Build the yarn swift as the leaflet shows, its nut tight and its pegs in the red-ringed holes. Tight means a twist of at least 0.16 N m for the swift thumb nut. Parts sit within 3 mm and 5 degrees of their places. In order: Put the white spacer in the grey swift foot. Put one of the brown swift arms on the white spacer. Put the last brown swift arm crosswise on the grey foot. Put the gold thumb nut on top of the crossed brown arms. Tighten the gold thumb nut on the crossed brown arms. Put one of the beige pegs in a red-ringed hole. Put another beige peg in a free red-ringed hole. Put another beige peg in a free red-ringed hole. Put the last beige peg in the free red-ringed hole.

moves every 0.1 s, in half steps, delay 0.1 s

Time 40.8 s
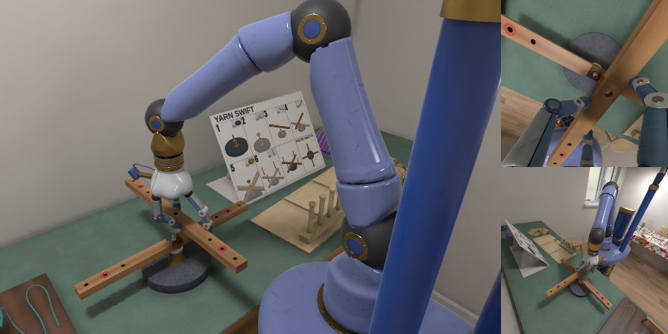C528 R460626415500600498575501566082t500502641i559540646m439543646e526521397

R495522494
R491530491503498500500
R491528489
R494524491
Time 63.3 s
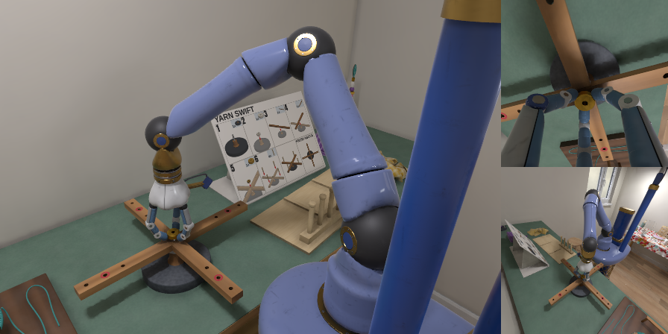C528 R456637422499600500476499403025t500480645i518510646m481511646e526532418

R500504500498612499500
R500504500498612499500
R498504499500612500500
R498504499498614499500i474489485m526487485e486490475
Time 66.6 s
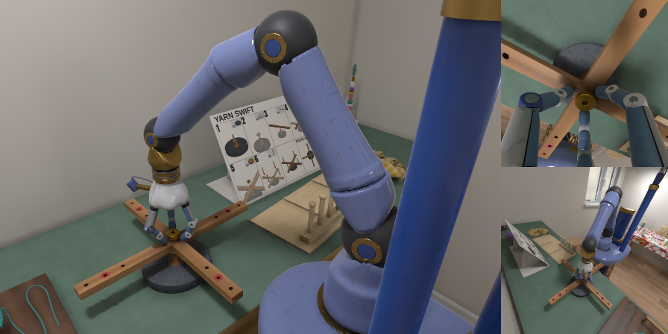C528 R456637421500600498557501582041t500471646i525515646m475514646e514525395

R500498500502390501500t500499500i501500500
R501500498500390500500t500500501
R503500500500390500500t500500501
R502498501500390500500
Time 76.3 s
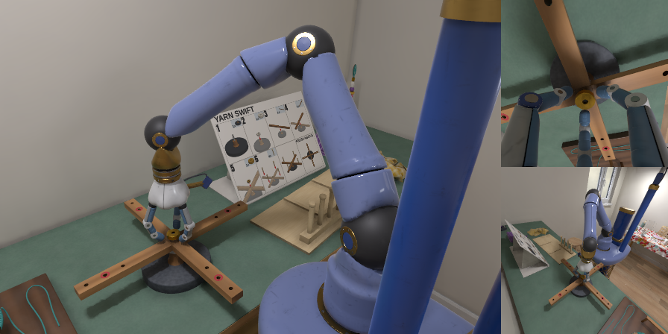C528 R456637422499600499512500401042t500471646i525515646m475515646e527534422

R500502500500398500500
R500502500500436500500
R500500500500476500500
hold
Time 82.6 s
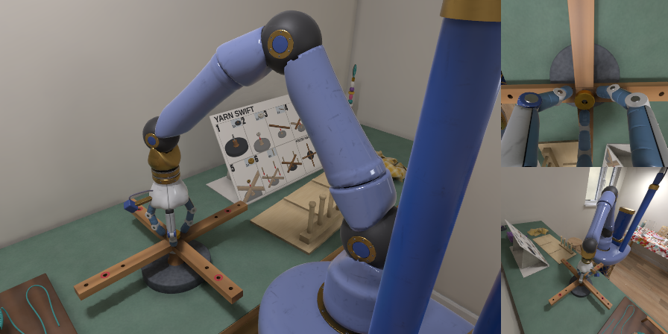C528 R456637421501600499460501592042t500471646i525515646m475515646e517526401

R502500501500390500500
R500500500500390500500
R502500501500392500500
R502500501500390500500
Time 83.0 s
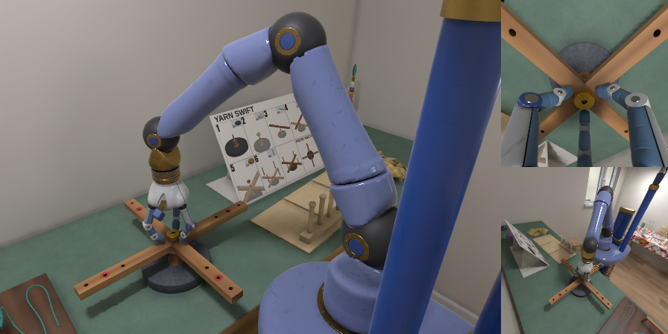C528 R456637422500600500406500534042t500471646i525515646m475515646e520527406

R500500500500390500500
R500500500500390500500
R500500500500390500500
R502500501502390501500e517514535
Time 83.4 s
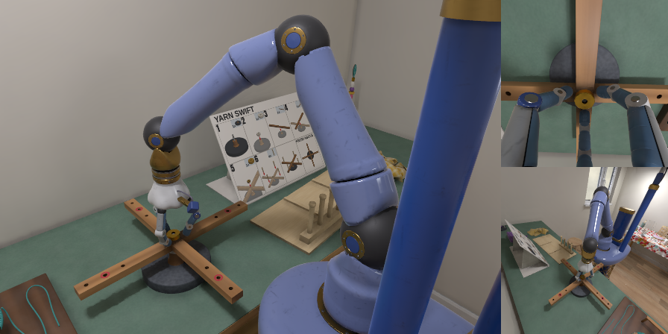C528 R456637422500600500411500455042t500471646i525515646m475515646e522529411

R502500501502392501500
R500500500500390500500
R500502500500390500500
R499504502500392500500
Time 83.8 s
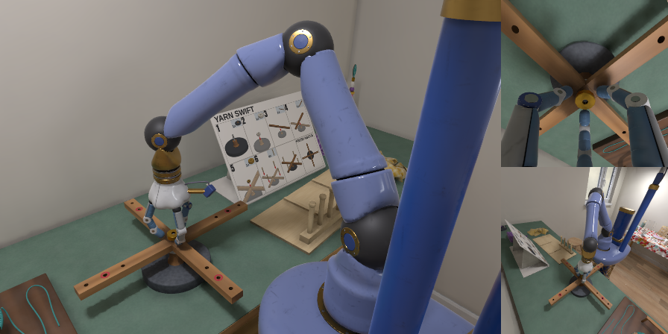C528 R456637422500600500472500404042t500471646i525515646m475515646e526533419

R500502500500390500500
R498502499500390503500
R500502500500414503500
R500500500500458500500
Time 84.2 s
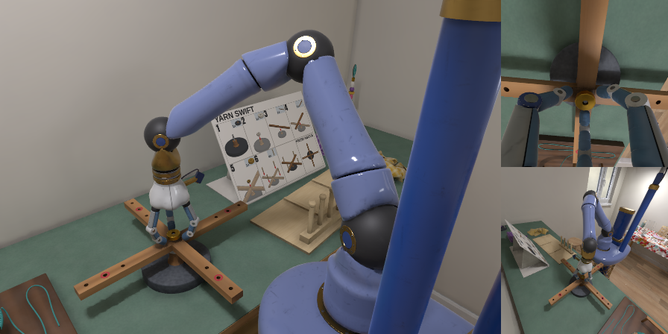C528 R456638422499600499549500413042t500471646i525515646m475515646e528537426

R500500500500490500500
hold
hold
Rt500505500i496498500m504497500
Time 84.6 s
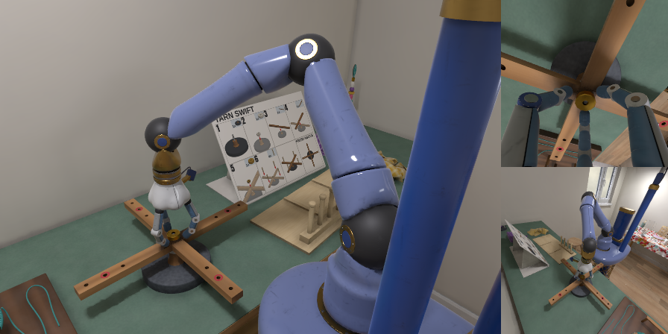C528 R456638422499600499558500418042t500471646i525515646m475515646e528538426

R500498500t500510500i491495500m509495500
Rt500511500i491495500m510494500
Rt500502499i497498499m503498499
Rt500506496i490494494m511494494
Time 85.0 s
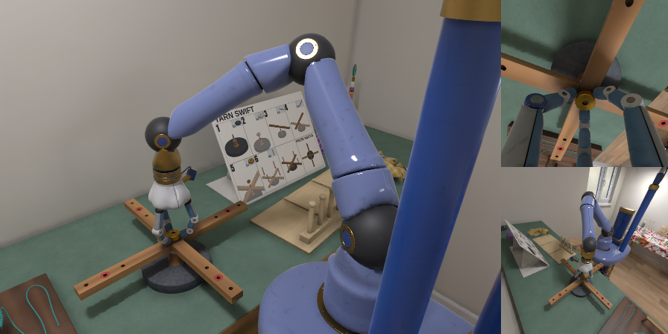C528 R456638422499600499558500418029t500479647i520512647m480511647e528538426

Rt500514492i480489488m520488487
Rt500519491i476486485m525486484
Rt500517492
R500498500500522500500e500498497
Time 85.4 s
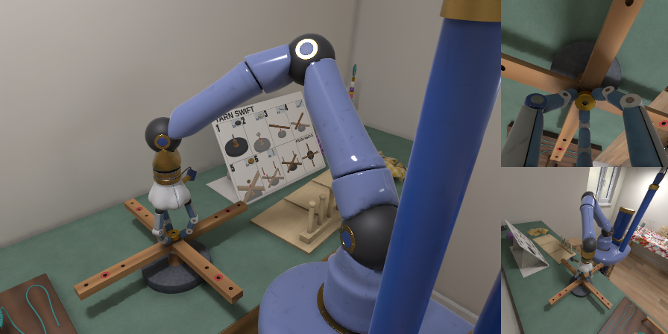C528 R456638422499600499558500418026t500480645i518511645m481511646e528538426

R500498500500566500500t500511495i484491492m518490491
R502498501498596499500t500510495i484492492m516490491
R500498500498606499500t500511495i482492491m517489490
R500498500498608499500t500514494i479490489m520488489
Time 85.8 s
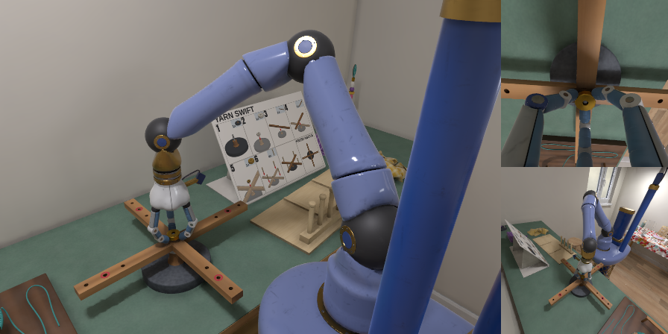C528 R456638422499600499510499401026t500480645i519510645m482511646e526534421

R501498498500608500500t500516493i477489487m522486487
R501498498500608500500t500517492i476488486m523486486
R500498500498608499500
R500498500498608499500i476489486
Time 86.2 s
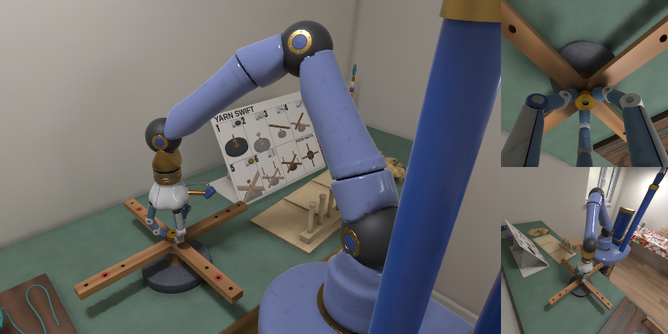C528 R456638422499600500436499423026t500480645i519510645m482511645e523530413

R500498500498608499500e488490476
R500498497498608499500
R498498499498608499500
R498498499500608500500
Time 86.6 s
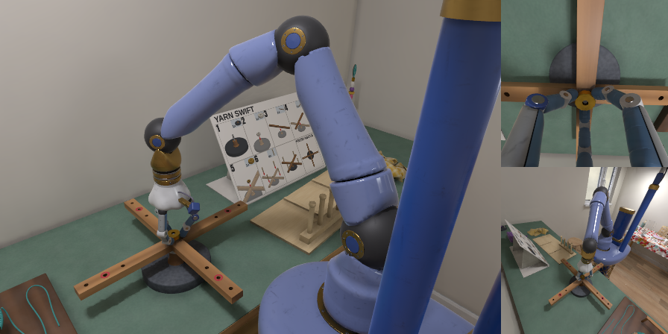C528 R456638422500600499400500493025t500480645i519510645m482510645e520528407

R498498499500608500500
R498498499500608500500t500517491i475490486
R498498499498606499500
R498498499500608500500
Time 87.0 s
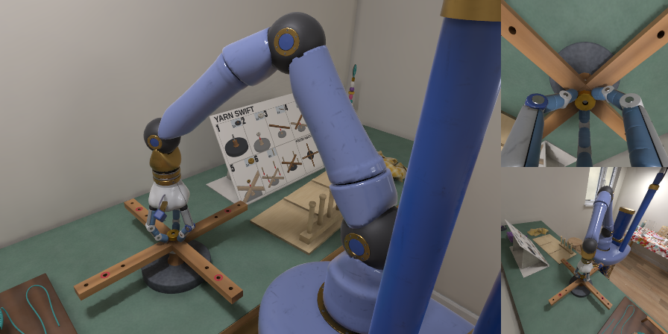C528 R456638421501600499425501566025t500480645i519510645m482510645e517526402

R497498500500608500500
R497498500500608500500
R497498500500608500500e493498485
R497498500500608500500
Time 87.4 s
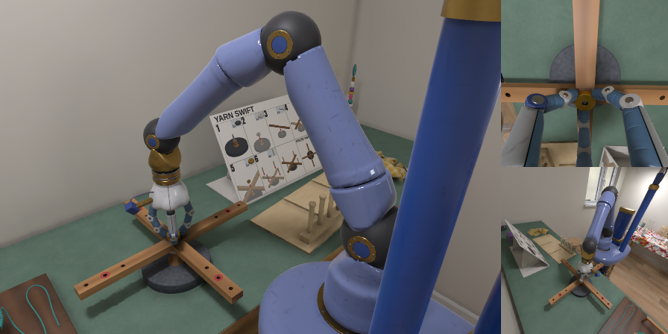C528 R456638421501600499495501600025t500480645i518510645m481510645e515526397

R499498502500608500500
R499498502500606500500
R499498502500608500500
R499498502500608500500
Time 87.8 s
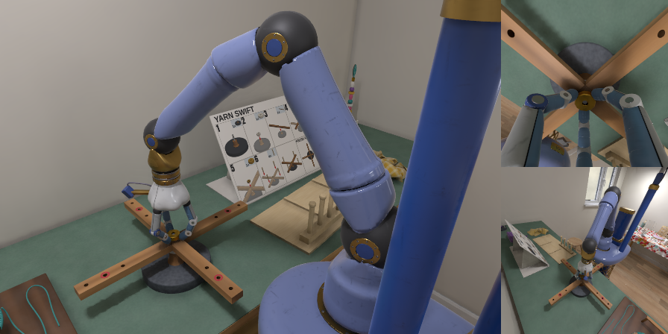C528 R456638421500600498568501573025t500480645i518510645m481510646e513525393

R499498502500608500500
R499498502500584500500
R500498500500542500500
hold
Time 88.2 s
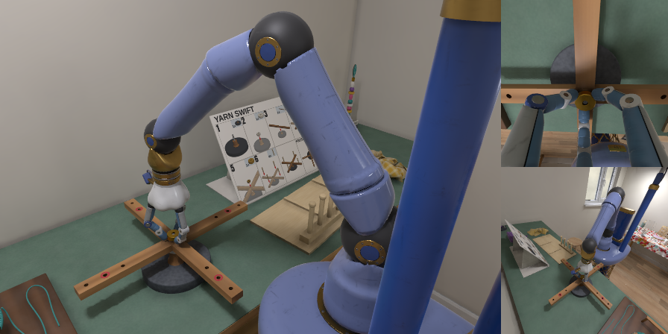C528 R456638422499600499599501515025t500481645i518511645m481510646e511525390

hold
R500498500500498500500t500512494i481492490m519490490
R500498500500496500500t500504498i493497497m507496497
R500498500500492500500t500499500i501500500m499500500
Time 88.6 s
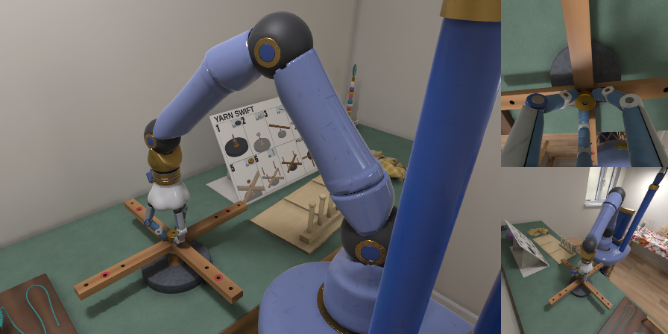C528 R456638422499600499599501514026t500480645i518511645m481510646e511525390

R500498500500486500500t500499500i501500500m499501500
R500498500500468500500t500498500i501501500m499501500
R500498500500446500500t500498500i502501500m499501500
R500498500500422500500t500496500i503501500m498502500
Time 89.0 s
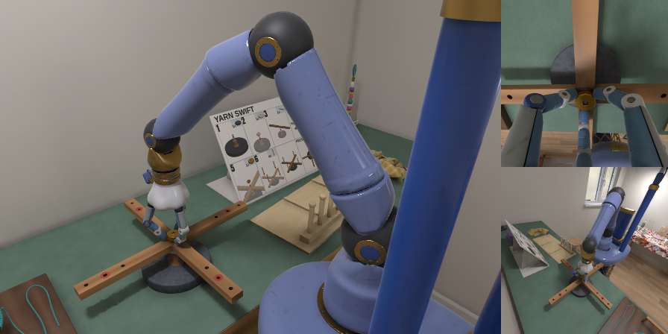C528 R456638421500600499595501531031t500478645i520512646m479511646e512525391

R500498500502402501500t500497500
R502498501502392501500
R503498500500388500500t500498500i501501500m498501500
R501498498500388500500t500497501i502501500m498501500
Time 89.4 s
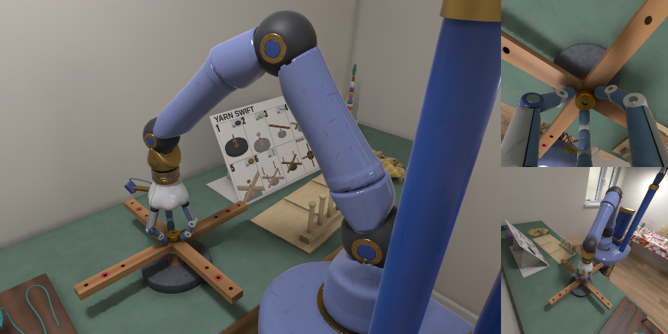C528 R456638421500600499550501587036t500475645i523513646m477513646e514525395

R500500500500390500500t500497501i502501501m498501500e514502528
R502500501500390500500
R502500501499390502500t500498501
R500500500499390502500
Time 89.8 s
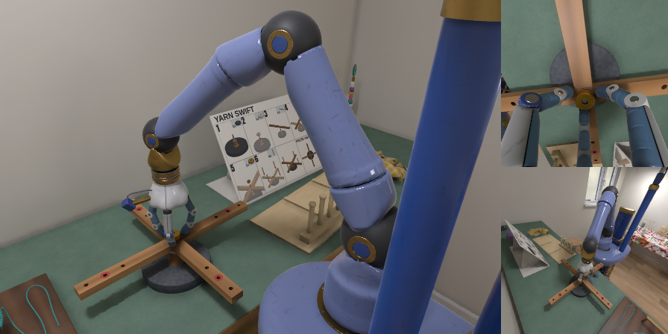C528 R456638422500600499470501595041t500472646i525514647m475514646e517526400

R500500500500390500500
R502500501502388501500
R502500501502390501500
R502498501500390500500
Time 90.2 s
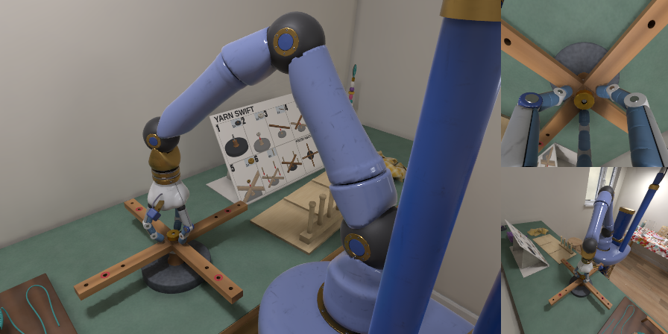C528 R456638422500600499410500543042t500470647i525514647m475514646e519527405

R500500500500390500500
R500500500500390500500
R500500500502390501500e515512533
R500500500502390501500
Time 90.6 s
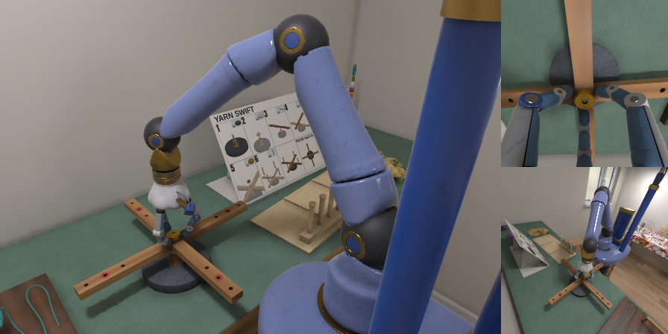C528 R456638422500600499407500464042t500470647i525514647m475514646e522529411

R502500501500390500500
R500500500500390500500
R499502502502390501500
R500502500502388501500
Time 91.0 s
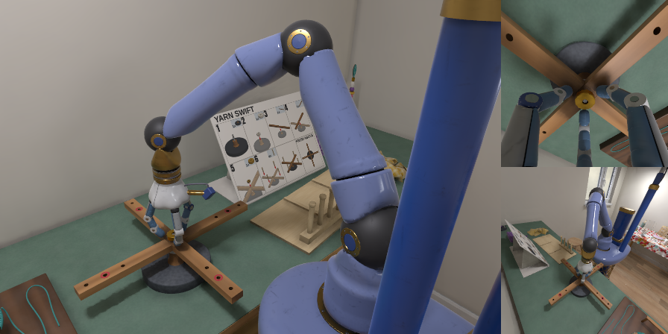C528 R456638422500600500463499407042t500470647i525514647m475514646e525532418

R500502500500390500500
R500502500500390500500e515528541
R499502502502396501500
R500500500502434501500
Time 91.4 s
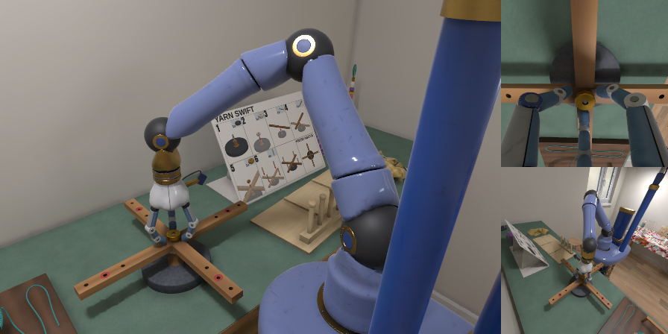C528 R456638422499600499542499409042t500470647i525514647m475514646e528537425

hold
hold
hold
hold
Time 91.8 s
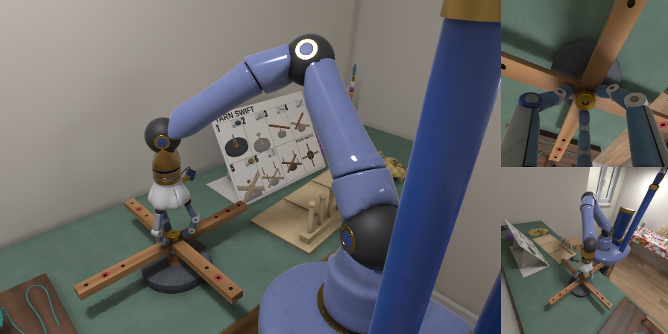C528 R456638422499600500559500419042t500470647i525514647m475514646e528538426

hold
R500502500
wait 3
Rt500506500i495497500m504498500
R502498501t500512500i490494500m509495500
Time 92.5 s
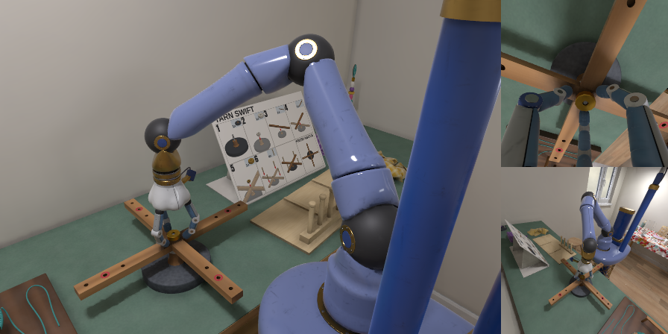C528 R456638422499600500559500419041t500471647i525514647m475514646e528538426

Rt500507500i495497500m505497500
Rt500507497i491495496m508496497
Rt500511494i483491491m517491491
Rt500519489i475486484m526486484
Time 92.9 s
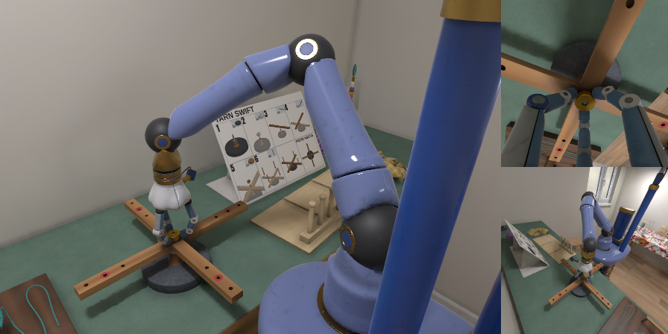C528 R456638422499600499559500419027t500480646i519511646m480511646e528538426

R500498500500524500500t500519490i475486484m526485484
R500498500498566499500t500518491
R500498500498598499500
R500496500500608500500m524485485
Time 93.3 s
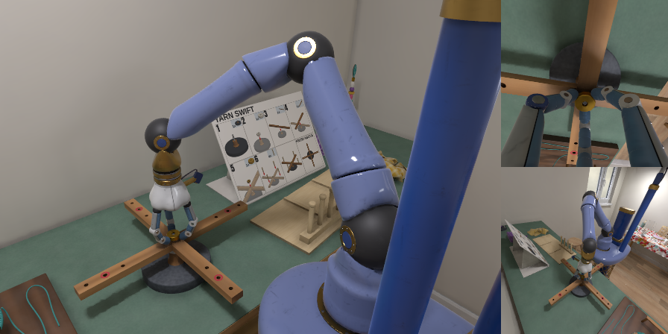C528 R456638422500600499521499402025t500481645i519509646m481512646e527535422

R500496500500610500500
R500498500500610500500
R500498500500610500500e488484472
R500496500498610499500
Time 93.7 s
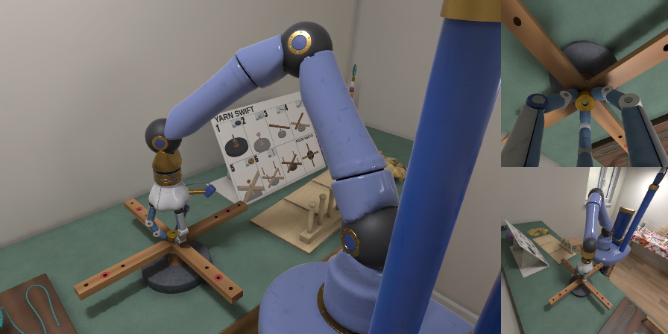C528 R456639422500600500443500418025t500481645i519509646m482512646e524531415

R500496500498610499500i474489485m523484485
R498496499500610500500
R500496500500610500500
R500496500498608499500
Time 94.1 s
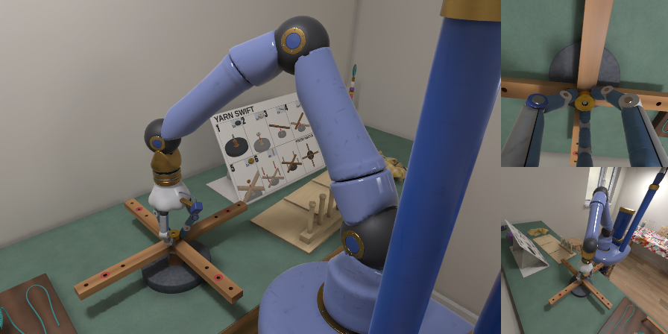C528 R456638421500600500401500485025t500480645i519509646m482511646e521528408

R499496502498608499500
R499496502500608500500
R499496502500610500500
R499496502500610500500m523483485
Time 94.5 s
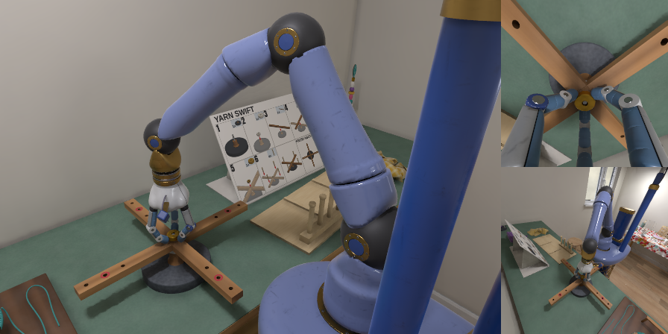C528 R456638421500600499421501561025t500480645i519509646m482511646e518527403

R499496502500610500500
R500496500498610499500
R500496500498610499500
R500496500500608500500e495498484
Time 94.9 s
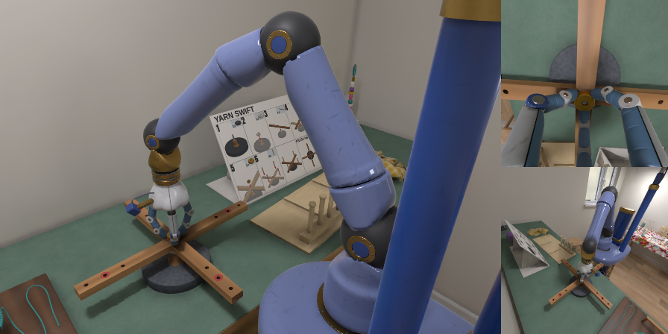C528 R456639421501600498490502599025t500480646i518509646m481510646e515526398

R500496500500610500500
R502496501500610500500
R500496500500610500500
R500496500500610500500
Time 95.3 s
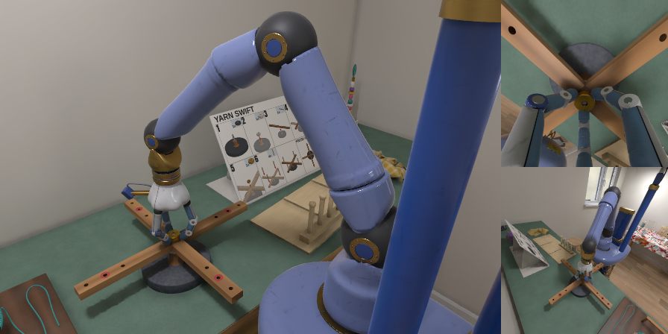C528 R456639422500600498565501576025t500480646i518510646m481510646e513526394

R500496500498600499500
R500496500498582499500
R500496500500564500500
R500496500500546500500
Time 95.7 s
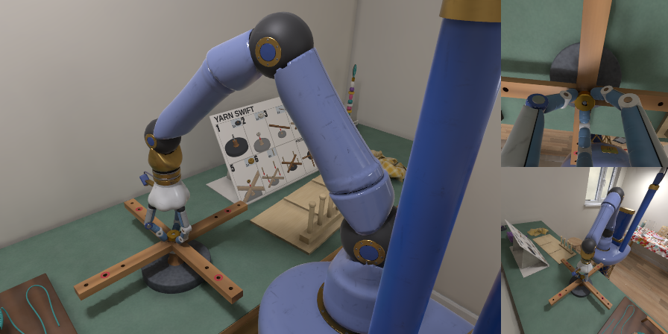C528 R456639422499600498597501523025t500480646i519508646m482511646e512525390

R500496500500530500500i473492485m522482485
hold
Ri472494485m521480485
hold
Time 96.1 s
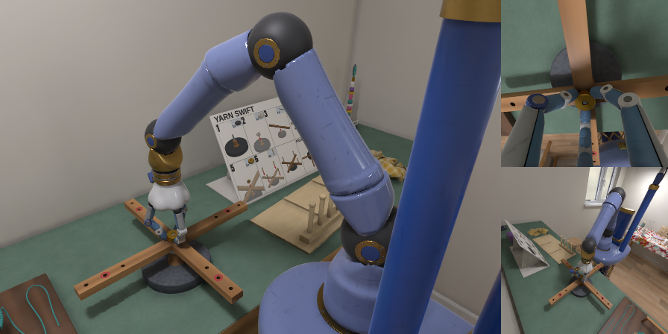C528 R456639422499600498599501511025t500480645i520507646m482512646e511525390

hold
R500496500500516500500i471495484m520479484
R500496500500528500500
R500496500500534500500
R500496500500534500500
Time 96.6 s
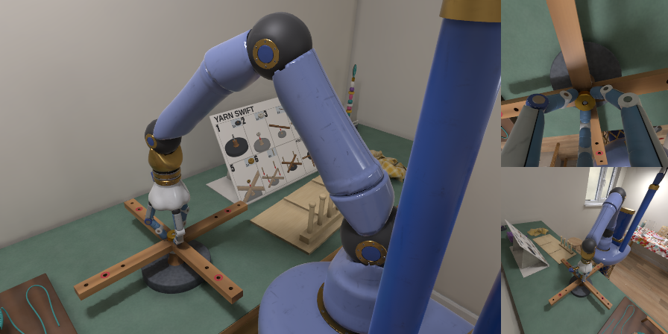C528 R456639422499600498600501495025t500481645i520507646m482512646e511525389

R500496500500534500500
R500496500500532500500i470496484m520478484
R502496501500520500500
Ri469498484m519477484
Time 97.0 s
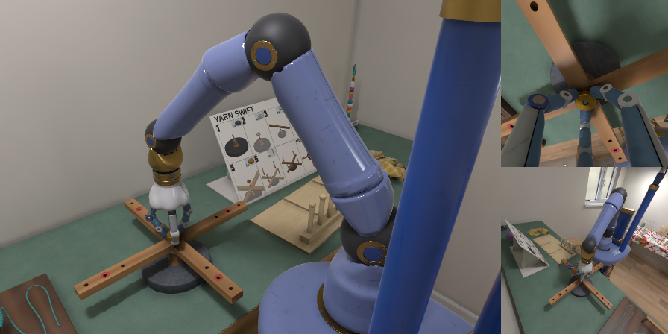C528 R456638422499600499597501476025t500481645i520506646m482512646e510525388

hold
Rt501517491i469500484
hold
Rt501517491m520476483
hold
R501494498t501517491i469501484m519475483
R501494498500504500500
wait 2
